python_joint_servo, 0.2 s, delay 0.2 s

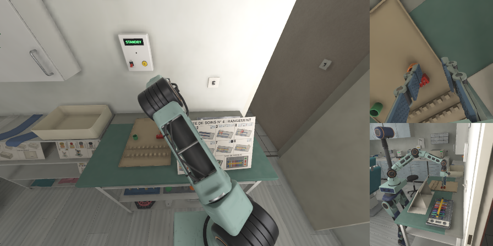R joints -40 55 -36 69 31 66 22, 612 215 102, 0 -1 -100, -32 -95 1, 42. Torso joints 420. Base. Camera 2 132 681, 72 -3 -69, -4 -100 0
arm.servo_j([-0.691, 0.957, -0.625, 1.201, 0.545, 1.147, 0.377])
arm.gripper.move(0.042)
torso.move(0.420)
base.move(0.000, 0.000, 0.000)

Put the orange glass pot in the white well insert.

arm.servo_j([-0.742, 1.029, -0.614, 1.108, 0.568, 1.161, 0.417])
